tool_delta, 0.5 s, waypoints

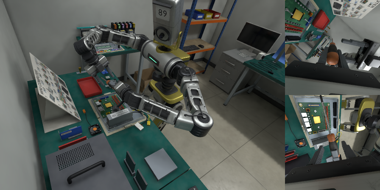R -126 514 708, 49 86 10, 64 -44 63, 58. L -90 538 687, -58 26 77, -49 -87 -8, 28. Base. Camera 777, 8 64 76, 99 -13 0

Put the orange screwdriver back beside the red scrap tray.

R500500534 L500500500500500500490 B500500500
